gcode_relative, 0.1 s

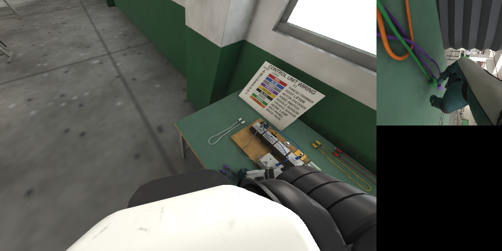R 153 -343 25, 66 23 -71, -32 95 1, 16, tips 15 25 124, 14 69 125, 7 44 74, -10 40 66, -21 39 60. Base. Head -12 57. Camera 55 -20 781, 53 -11 -84, -21 -98 0

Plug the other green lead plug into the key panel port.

G91 G1 X0.5 Y-0.1 Z0.3 A0.0 B0.0 C0.0 S16.2
